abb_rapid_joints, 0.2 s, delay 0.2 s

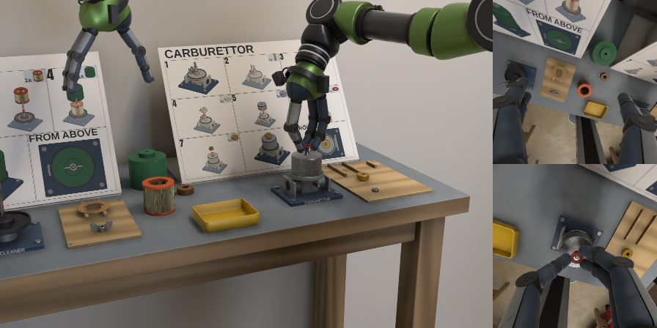R joints -8 15 78 39 -95 87, 542 -90 108, 1 -1 -100, 22 -98 1, 11, tips 0 -14 145, 12 14 146, -12 14 146. L joints 6 43 54 40 -98 88, 716 221 239, 4 0 -100, 0 -100 0, 126, tips 0 75 145, 12 -74 147, -12 -74 147. Torso joints 826. Base. Camera -308 627 423, 79 -54 -31, -57 -82 -1
T_ROB_R: MoveAbsJ [-7.6,14.6,78.0,39.4,-94.8,87.2], vmax, fine, tool0;
T_ROB_R: g_MoveTo 10.5;
T_ROB_R: Set_thumb [0.0,-13.7,145.5];
T_ROB_R: Set_index [11.5,13.9,146.4];
T_ROB_R: Set_middle [-11.5,14.0,146.5];
T_ROB_L: MoveAbsJ [6.4,42.8,54.4,40.4,-97.7,88.2], vmax, fine, tool0;
T_ROB_L: g_MoveTo 126.1;
T_ROB_L: Set_thumb [0.0,75.2,145.4];
T_ROB_L: Set_index [11.5,-74.1,146.5];
T_ROB_L: Set_middle [-11.5,-74.1,146.5];
Set_torso [826.1];
Set_base [0.0,0.0,0.0];

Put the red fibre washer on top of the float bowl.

T_ROB_R: MoveAbsJ [-7.6,14.6,77.3,39.4,-94.2,86.7], vmax, fine, tool0;
T_ROB_R: g_MoveTo 0.0;
T_ROB_R: Set_thumb [0.0,-11.0,144.6];
T_ROB_R: Set_index [11.5,12.1,145.7];
T_ROB_R: Set_middle [-11.5,12.2,145.8];
Set_base [0.0,-0.1,0.0];
